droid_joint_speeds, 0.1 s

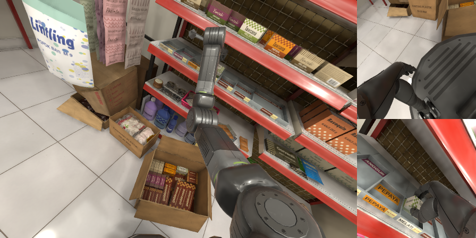R joints 87 38 16 72 -33 -86 19, 576 -736 818, -4 -43 -90, 26 -88 40, 23, tips 14 29 124, 23 67 125, 6 67 125, -10 43 56, -22 42 51. L joints -26 14 -14 121 10 -47 2, 170 131 304, -35 -13 -93, -91 28 31, 96, tips 15 12 123, 21 -106 124, 4 -106 125, -13 -107 122, -28 -104 102. Torso joints 27. Base. Head -48 29. Camera 287 -69 1050, 30 -65 -70, -66 -67 34

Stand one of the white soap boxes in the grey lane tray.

[0.00, 0.00, 0.00, -0.03, 0.00, 0.02, 0.01, 0.91, -0.015, -0.195, 0.090, 0.012, 0.100, 0.039, 0.002, 0.093, 0.045, 0.000, 0.000, 0.000, 0.000, 0.000, 0.000, 0.00, 0.00, 0.00, 0.00, 0.00, 0.00, 0.00, 0.00, 0.000, 0.000, 0.000, 0.000, 0.000, 0.000, 0.000, 0.000, 0.000, 0.000, 0.000, 0.000, 0.000, 0.000, 0.000, 0.000, 0.000, 0.000, 0.00, 0.00, 0.00]
